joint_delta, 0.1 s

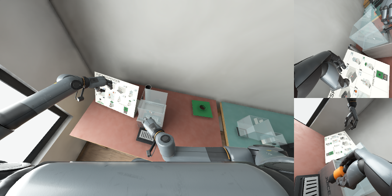R joints 15 48 -86 120 -40 -55 78, 347 -4 204, 33 6 -94, 78 55 30, 32, tips 16 21 124, 26 69 125, 6 70 125, -13 40 60. L joints 13 74 -27 113 89 -34 -43, 560 268 324, 33 -6 -94, -45 87 -22, 30, tips 16 -23 123, 26 -70 125, 6 -70 125, -13 -40 66. Torso joints 838. Base. Head 0 55. Camera 121 0 842, 58 0 -82, 0 -100 0

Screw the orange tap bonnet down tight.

R418342538432453258546485t502517497i499490498m500493498r500501498 L501500500499500500500501t500500500i500500500r500499499 B500500500
